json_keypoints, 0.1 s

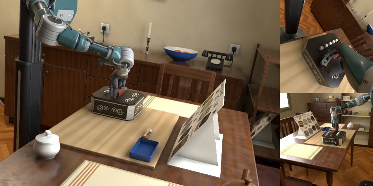R 488 -86 877, 2 0 -100, -61 79 -1, 17, tips 16 28 124, 24 61 126, 6 58 125, -10 43 56, -22 42 51. Base. Camera 1134 -1366 1321, -36 89 -28, 90 41 13
{"arm": {"points": [486.1, -85.7, 996.7, 499.1, -100.6, 877.0, 476.9, -71.6, 876.5], "thumb": [15.5, 28.1, 124.3], "index": [23.7, 60.9, 125.7], "middle": [5.7, 58.4, 124.9], "ring": [-10.0, 42.9, 55.8], "little": [-22.1, 41.9, 50.9]}, "base": [0.0, 0.0, 0.000]}

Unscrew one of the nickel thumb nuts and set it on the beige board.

{"arm": {"points": [487.4, -86.2, 996.1, 498.1, -90.6, 876.2, 478.0, -82.5, 876.1], "thumb": [14.8, 45.0, 119.3], "index": [22.0, 50.0, 121.5], "middle": [5.5, 50.4, 121.2], "ring": [-10.1, 43.4, 55.6], "little": [-21.4, 41.9, 51.4]}, "base": [0.0, -0.1, 0.000]}
